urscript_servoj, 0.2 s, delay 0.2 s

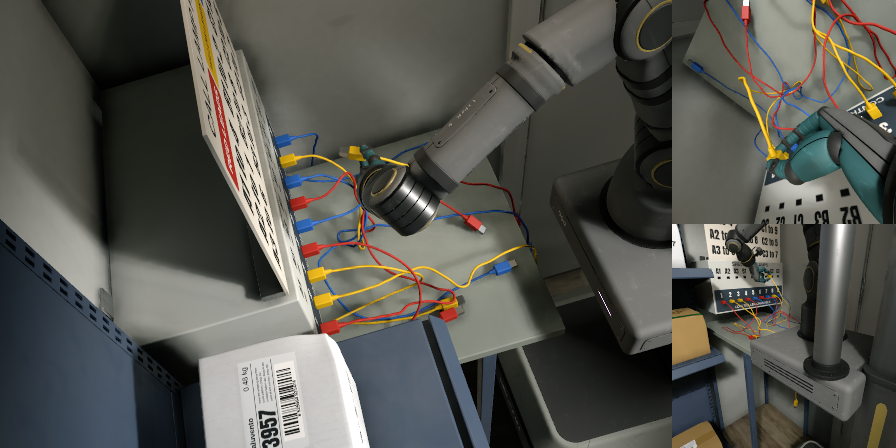R joints 25 17 38 105 -62 74 -49, 460 -121 1101, 5 -99 -11, 22 12 -97, 2, tips 13 30 104, 13 51 105, 6 38 53. Torso joints 578. Base. Camera 509 484 1883, 2 -55 -84, -96 23 -17
servoj([0.4395, 0.2914, 0.6576, 1.8293, -1.0793, 1.2944, -0.8541])
rq_move(248)
set_thumb([0.013, 0.030, 0.104])
set_index([0.013, 0.051, 0.105])
set_middle([0.006, 0.038, 0.053])
set_torso([0.578])
set_base([0.000, 0.000, 0.0000])

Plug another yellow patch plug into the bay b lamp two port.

servoj([0.3566, 0.4428, 0.6535, 1.7014, -1.2400, 1.3315, -1.1893])
rq_move(255)
set_thumb([0.015, 0.042, 0.099])
set_index([0.015, 0.038, 0.100])
set_middle([0.006, 0.038, 0.052])
